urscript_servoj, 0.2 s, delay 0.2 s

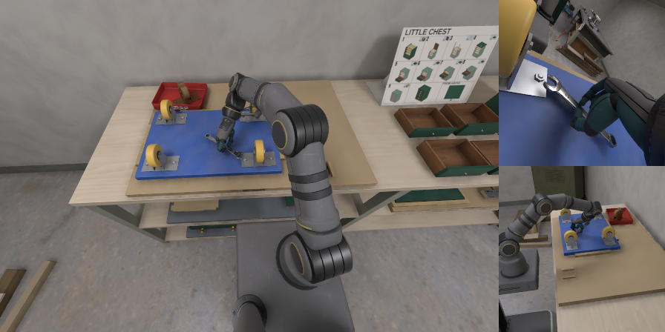R joints -12 42 9 72 29 93 -128, 424 218 61, -9 7 -99, -79 60 11, 4, tips 15 27 90, 15 48 92, 5 38 53. Torso joints 414. Base. Camera 9 155 592, 54 -3 -84, -5 -100 0
servoj([-0.2052, 0.7317, 0.1628, 1.2542, 0.5084, 1.6185, -2.2417])
rq_move(243)
set_thumb([0.015, 0.027, 0.090])
set_index([0.015, 0.048, 0.092])
set_middle([0.005, 0.038, 0.053])
set_torso([0.414])
set_base([0.000, 0.000, 0.0000])

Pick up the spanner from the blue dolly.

servoj([-0.2093, 0.7534, 0.1661, 1.2510, 0.4905, 1.6176, -2.2702])
rq_move(253)
set_thumb([0.015, 0.030, 0.088])
set_index([0.016, 0.044, 0.089])
set_middle([0.005, 0.037, 0.053])
